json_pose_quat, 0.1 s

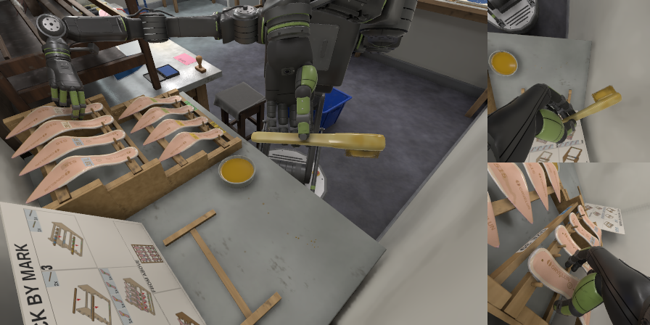R 456 -672 954, 38 -26 -89, 52 85 -2, 64, tips 15 8 125, 24 86 126, 6 86 126, -10 40 66, -22 39 59. L 652 5 1156, 92 18 -36, 38 -12 92, 3, tips 15 -41 122, 21 -57 126, 4 -60 125, -12 -61 120, -27 -64 109. Base. Camera 924 -16 1387, -65 -16 -75, -23 97 -1
{"right": {"position": [0.456, -0.672, 0.954], "rotation": [0.225, 0.260, 0.936, -0.074], "gripper": 0.064, "thumb": [0.015, 0.008, 0.125], "index": [0.024, 0.086, 0.126], "middle": [0.006, 0.086, 0.126], "ring": [-0.010, 0.040, 0.066], "little": [-0.022, 0.039, 0.059]}, "left": {"position": [0.652, 0.005, 1.156], "rotation": [0.317, 0.580, 0.585, 0.470], "gripper": 0.003, "thumb": [0.015, -0.041, 0.122], "index": [0.021, -0.057, 0.126], "middle": [0.004, -0.060, 0.125], "ring": [-0.012, -0.061, 0.120], "little": [-0.027, -0.064, 0.109]}, "base": [0.000, 0.000, 0.000]}

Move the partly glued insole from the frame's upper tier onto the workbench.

{"right": {"gripper": 0.040, "thumb": [0.017, 0.021, 0.125], "index": [0.021, 0.074, 0.126], "middle": [0.004, 0.076, 0.126], "little": [-0.021, 0.039, 0.059]}, "left": {"gripper": 0.000, "thumb": [0.018, -0.059, 0.114], "index": [0.019, -0.043, 0.120], "middle": [0.004, -0.059, 0.124], "ring": [-0.012, -0.057, 0.119]}}
